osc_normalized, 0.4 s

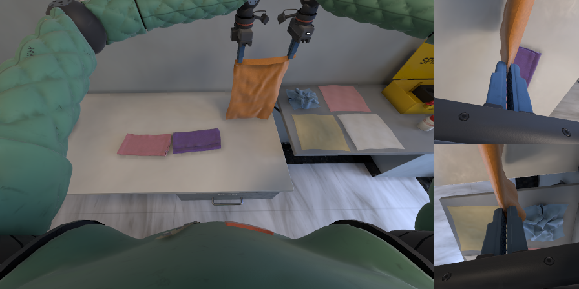R 850 -328 1214, 0 0 -100, 99 13 0, 4. L 815 -101 1217, 0 0 -100, -99 -13 0, 4. Base. Head 0 56. Camera 139 -4 1578, 55 0 -84, 0 -100 0

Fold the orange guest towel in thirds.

[0.061, 0.028, 0.142, -0.002, 0.004, -0.180, 1.00, 0.215, 0.033, 0.143, -0.006, 0.005, -0.174, 1.00, 0.000, 0.000, 0.000, 0.000, 0.000]
